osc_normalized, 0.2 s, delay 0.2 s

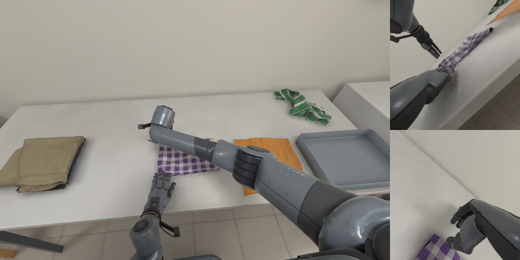R 674 72 865, -3 0 -100, 100 3 -3, 31, tips 16 23 124, 26 70 125, 6 71 125, -15 71 121. L 389 90 766, 27 -1 -96, -95 12 -27, 28, tips 58 -103 74, 33 -143 96, 6 -153 102, -22 -145 97. Base. Head -7 49. Camera 127 -9 1488, 66 -8 -75, -12 -99 0

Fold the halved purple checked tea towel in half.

[-0.022, -0.168, 0.059, -0.013, 0.012, 0.010, 0.30, 0.000, 0.000, 0.000, 0.002, 0.013, 0.000, 0.000, 0.000, 0.000, -0.002, 0.013, 0.000, 0.001, 0.000, 0.029, 0.000, 0.000, 0.000, 0.47, 0.000, 0.000, 0.000, 0.000, 0.000, 0.000, 0.000, 0.000, 0.000, 0.000, 0.000, 0.000, 0.000, 0.000, 0.000, 0.000, 0.000]
